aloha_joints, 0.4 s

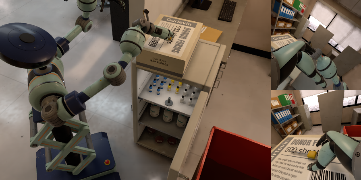R joints 110 -3 -80 47 55 -75 111, 757 69 1232, 49 50 -71, 71 -70 0, 46, tips 15 5 124, 15 88 125, 6 44 75, -10 40 66. L joints 96 39 -23 97 -85 86 -95, 464 137 1420, -7 -92 -38, -100 8 -1, 96, tips 15 12 123, 21 -106 124, 4 -106 125, -13 -107 122. Torso joints 343. Camera 208 -994 2038, 21 64 -74, 95 -32 -1
[1.670, 0.675, -0.407, 1.700, -1.491, 1.504, -1.658, 1.00, 0.015, 0.012, 0.123, 0.021, -0.106, 0.124, 0.004, -0.106, 0.125, -0.013, -0.107, 0.122, 1.927, -0.053, -1.405, 0.814, 0.963, -1.308, 1.941, 0.48, 0.015, 0.005, 0.124, 0.015, 0.088, 0.125, 0.006, 0.044, 0.075, -0.010, 0.040, 0.066, 0.343]

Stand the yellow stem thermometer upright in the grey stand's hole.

[1.669, 0.676, -0.407, 1.699, -1.491, 1.503, -1.659, 1.00, 0.015, 0.012, 0.123, 0.021, -0.106, 0.124, 0.004, -0.106, 0.125, -0.013, -0.107, 0.122, 1.910, -0.079, -1.410, 0.754, 0.949, -1.270, 1.920, 0.39, 0.015, 0.010, 0.124, 0.015, 0.082, 0.125, 0.006, 0.044, 0.074, -0.010, 0.040, 0.066, 0.343]
